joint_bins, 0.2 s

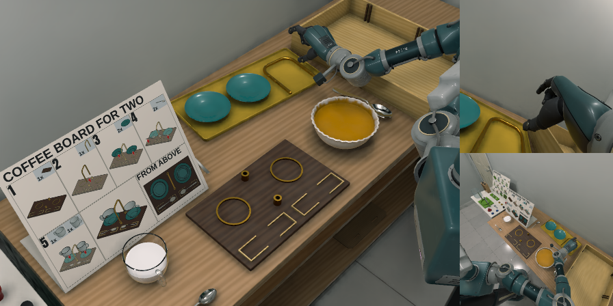R joints 61 120 -92 116 -27 -52 131, 357 -664 125, 53 -59 -61, 41 -45 79, 48, tips 15 3 126, 15 88 124, 6 43 74, -10 40 66, -21 39 59. Torso joints 616. Base. Camera 409 699 1090, 7 -69 -72, -100 -10 -1

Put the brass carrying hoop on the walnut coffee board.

122 120 135 113 147 144 119 112 128 129 127 129 122 120 128 128 128 128 128 128 128 128 128 128 128 128 128
